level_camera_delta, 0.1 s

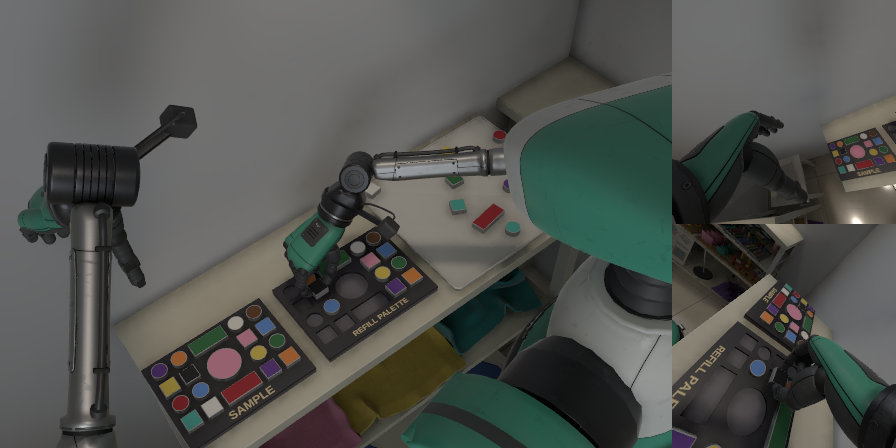R -106 1059 754, -1 100 1, -81 -1 -59, 12, tips 15 29 124, 16 66 125, 6 45 62, -10 42 56, -22 42 51. L -294 627 506, 0 100 0, 74 0 -67, 96, tips 15 12 123, 21 -106 124, 4 -106 125, -13 -107 122, -28 -104 102. Base. Camera 1096, -5 77 64, 100 7 0

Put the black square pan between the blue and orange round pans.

R501502500500501500488t501510498i501490498m500500500r500500500l501499501 L500500500 B500500500
